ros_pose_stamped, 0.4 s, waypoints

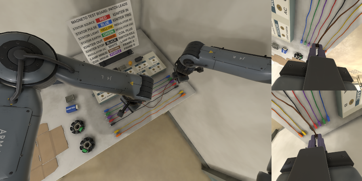R 555 -290 123, 21 -20 -96, 97 18 18, 11. L 381 40 122, -5 27 -96, -75 -64 -14, 11. Base. Head -3 66. Camera 219 -3 736, 40 -2 -92, -5 -100 0
right_pose: {position: {x: 0.5552, y: -0.2905, z: 0.1232}, orientation: {x: 0.638, y: 0.755, z: -0.009, w: 0.148}}
right_gripper: {position: 0.0109}
left_pose: {position: {x: 0.3814, y: 0.0405, z: 0.1218}, orientation: {x: -0.903, y: 0.407, z: 0.078, w: 0.114}}
left_gripper: {position: 0.0109}
base: {forward: 0.0000, left: 0.0000, turn_left: 0.000}
head: {pan: -0.052, tilt: 1.159}

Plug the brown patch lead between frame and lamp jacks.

right_pose: {position: {x: 0.6051, y: -0.2836, z: 0.1419}, orientation: {x: 0.722, y: 0.679, z: 0.132, w: 0.012}}
right_gripper: {position: 0.0000}
left_pose: {position: {x: 0.4891, y: -0.0621, z: 0.1410}, orientation: {x: -0.941, y: 0.317, z: -0.108, w: 0.052}}
left_gripper: {position: 0.0000}
head: {pan: -0.053, tilt: 1.159}
